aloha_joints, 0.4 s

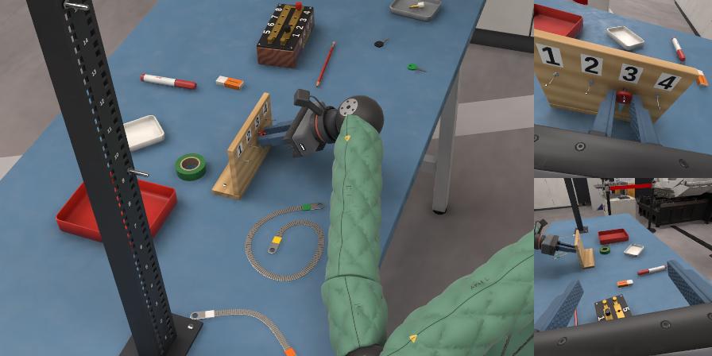R joints 41 60 -13 101 -59 63 -53, 783 -417 254, 41 88 -24, 91 -37 18, 110. L joints 66 41 -72 130 15 -82 -108, 739 52 80, 89 -16 -42, -18 -98 0, 19. Torso joints 466. Camera 410 1247 1152, 20 -70 -69, -98 -20 -8
[1.151, 0.719, -1.255, 2.278, 0.262, -1.426, -1.889, 0.17, 0.708, 1.054, -0.236, 1.768, -1.023, 1.108, -0.923, 1.00, 0.466]

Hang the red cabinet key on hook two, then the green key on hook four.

[1.193, 0.707, -1.226, 2.258, 0.466, -1.488, -1.929, 0.08, 0.708, 1.054, -0.235, 1.768, -1.023, 1.108, -0.923, 1.00, 0.466]
